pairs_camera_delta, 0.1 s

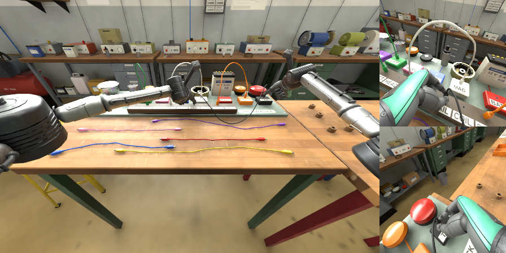R 408 -176 664, -37 18 91, 91 -12 39, 1, tips 12 32 125, 16 53 126, 7 45 63, -10 43 56, -22 42 51. L 15 -126 610, 57 28 78, 61 50 -62, 0, tips 14 -34 124, 16 -56 126, 7 -44 66, -10 -42 58, -22 -41 53. Base. Head 0 27. Camera 1222, 0 -77 -64

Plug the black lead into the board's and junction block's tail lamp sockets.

R: position x=+0 y=+7 z=+8 rotation rx=-0.2 ry=+0.0 rz=+0.0 grip=-1 thumb thumb_x=+7 thumb_y=+33 thumb_z=-13 index index_x=+5 index_y=-28 index_z=-13 middle middle_x=+0 middle_y=-1 middle_z=+0 ring ring_x=+0 ring_y=+0 ring_z=+1 little little_x=+1 little_y=+0 little_z=+0 | L: position x=+0 y=+7 z=+7 rotation rx=-0.2 ry=-0.1 rz=+0.2 grip=-1 thumb thumb_x=+3 thumb_y=-26 thumb_z=-11 index index_x=+5 index_y=+27 index_z=-13 middle middle_x=+0 middle_y=-1 middle_z=-2 ring ring_x=-1 ring_y=+0 ring_z=-2 little little_x=+1 little_y=-1 little_z=-1 | base forward=+0 left=+0 turn_left=+0.0
